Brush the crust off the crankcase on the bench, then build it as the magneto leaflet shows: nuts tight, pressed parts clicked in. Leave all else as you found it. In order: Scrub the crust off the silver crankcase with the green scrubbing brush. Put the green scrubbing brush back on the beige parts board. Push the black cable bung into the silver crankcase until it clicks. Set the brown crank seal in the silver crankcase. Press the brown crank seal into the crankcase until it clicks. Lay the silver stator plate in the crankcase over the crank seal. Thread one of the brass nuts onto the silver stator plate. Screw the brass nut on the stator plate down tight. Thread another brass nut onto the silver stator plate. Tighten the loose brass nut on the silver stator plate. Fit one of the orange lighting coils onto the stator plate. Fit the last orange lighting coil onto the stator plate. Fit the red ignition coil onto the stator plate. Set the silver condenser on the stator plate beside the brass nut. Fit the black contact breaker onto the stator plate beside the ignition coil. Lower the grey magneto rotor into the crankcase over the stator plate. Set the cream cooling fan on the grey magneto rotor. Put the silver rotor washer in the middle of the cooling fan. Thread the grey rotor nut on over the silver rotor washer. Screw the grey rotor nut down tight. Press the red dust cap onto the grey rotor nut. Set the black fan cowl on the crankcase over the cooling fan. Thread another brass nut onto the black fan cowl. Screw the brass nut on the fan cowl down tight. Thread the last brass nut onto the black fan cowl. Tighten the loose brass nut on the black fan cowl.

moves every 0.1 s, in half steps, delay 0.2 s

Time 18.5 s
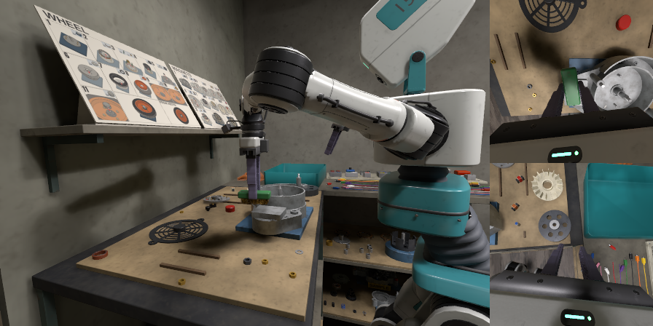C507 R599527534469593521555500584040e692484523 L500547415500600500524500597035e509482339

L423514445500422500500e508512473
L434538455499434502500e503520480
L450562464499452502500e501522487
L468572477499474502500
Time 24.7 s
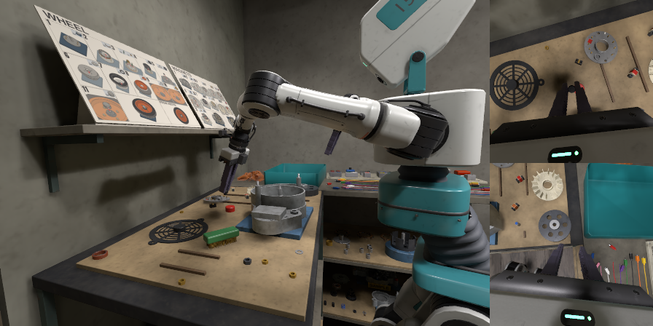C507 R599527534469593521555500584040e692484523 L481549463472594518531491595018e507477376

L572458468498416471500
L570462467497414473500e515468510
L567470464494412476500e515468506
L563476458490414481500e514474503
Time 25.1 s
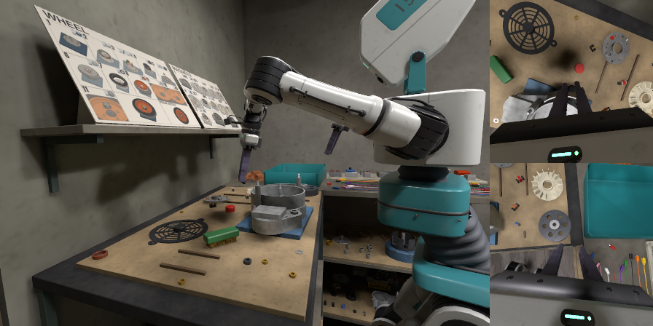C507 R599527534469593521555500584040e692484523 L497539456485599505466491594018e510470377

L561484453487414484500e511480498
L559492447486414486500e508482490
L556500442483414489500e506484485
L554508437479414492500e505486482
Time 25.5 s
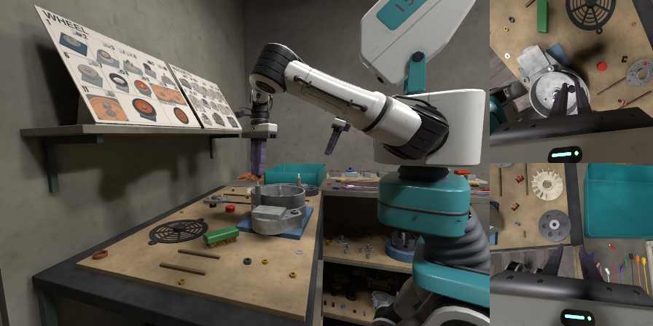C507 R599527534469593521555500584040e692484523 L509536447497600492420503560018e513465376

L551514434475414497500e505488481
L549520429472416500500e504490478
L551526423471418502500e503492471
L552532419471422504500
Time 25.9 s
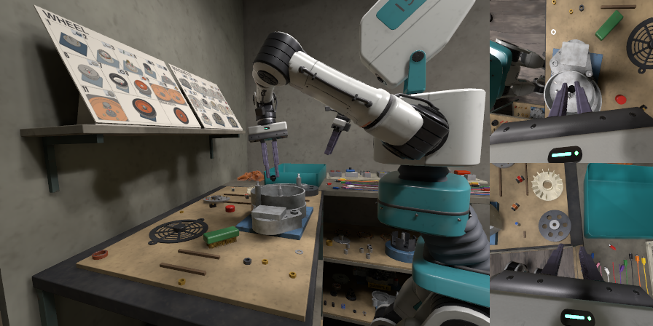C507 R599527534469593521555500584040e692484523 L520538432511597478401510498018e514462372

L544542431474438505500e487518472
L529552451481458504500e477540481
L514548475489478500500e478544491
L505532493e485530499
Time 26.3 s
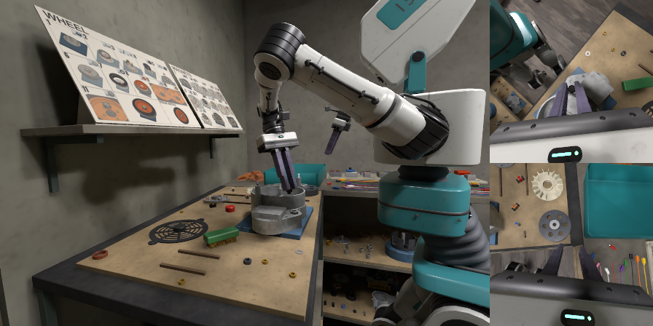C507 R599527534469593521555500584040e693484523 L531548415522592468417501445018e511465365

L500516500
hold
L500500500
hold
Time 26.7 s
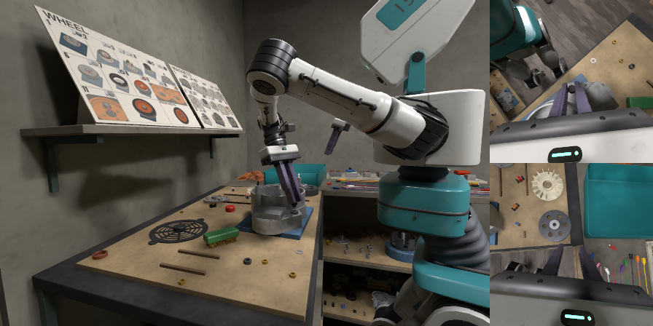C507 R599527534469593521555500584040e692484523 L532552414524591467418500442018e509470365

L500502500
L500510500499500502500
L502518501
L501520503
L501522503
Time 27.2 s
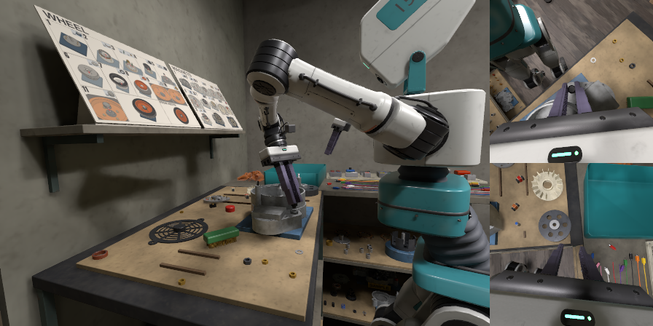C507 R599527534469593521555500584040e692484523 L532554414523591466418499442018e509470366

L500522500
L501528498
L501530498
L501532498
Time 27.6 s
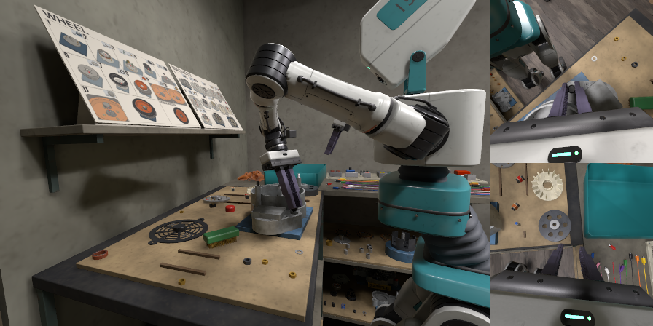C507 R599527534469593521555500584040e692484523 L532557415523591466418499442018e509471367

hold
L501530498
hold
hold
L501522498
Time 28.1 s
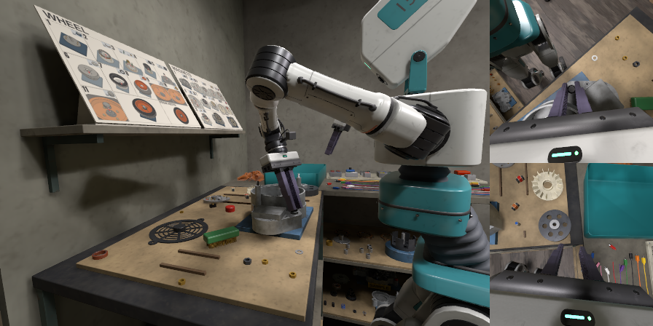C507 R600527533469593521555500584040e692484523 L532558415523591466418499442018e508472367

L501516498
L501508498
L501502498502500501510
L500502500502500501509
L500502500500500500500
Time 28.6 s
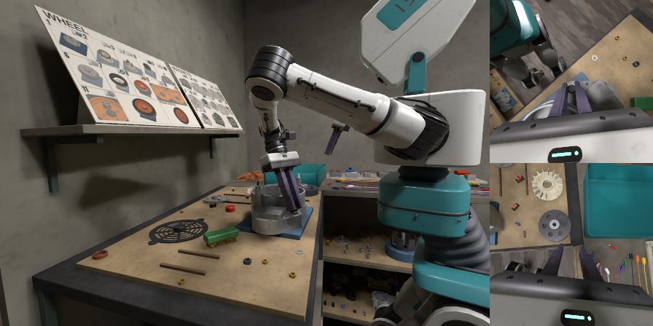C507 R599527534469593521555500584040e692485523 L532558415523592467418500442018e508472366

hold
L500498500
L500482500
L498466499
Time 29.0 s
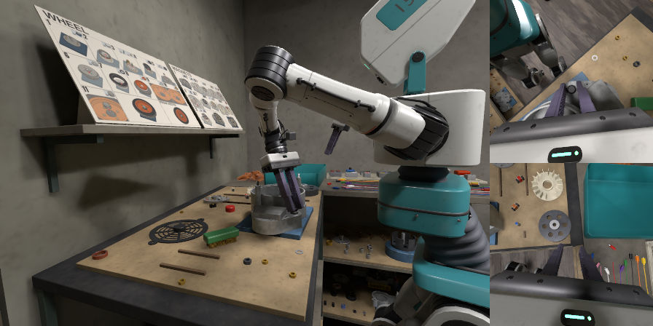C507 R599527534469593521555500584040e692484523 L532558415523591467418500442027e508472366

L483450494501498503500
L464442488500496506500e512474475
L438462478499492513500e510482469
L413492471499486519500e505498465
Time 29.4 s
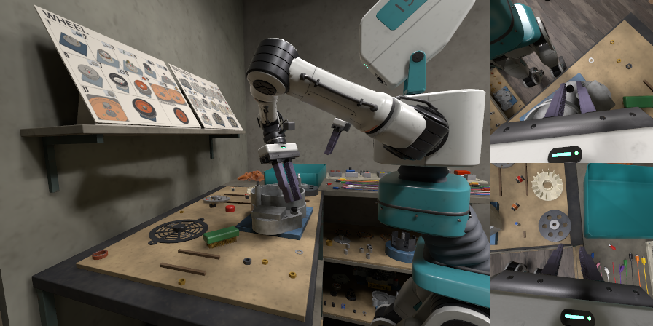C507 R599527534469593521554500584040e692484523 L526546413520592468420497440027e510468362

L400510466500484523500e501506464
L396516464500482528500e495518462
L396520464502480533500e494528459
L393522466504478536519e496528460
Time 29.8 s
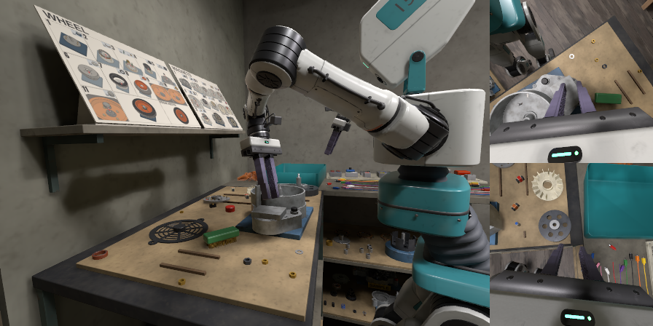C507 R599527534469593521554500584040e693484523 L504548405507595470430483430027e510469354

L393520467505476536500e495534462
L393518467507476537500e497534463
L393518466508476540500e498540461
L393518467510474540500e500538461
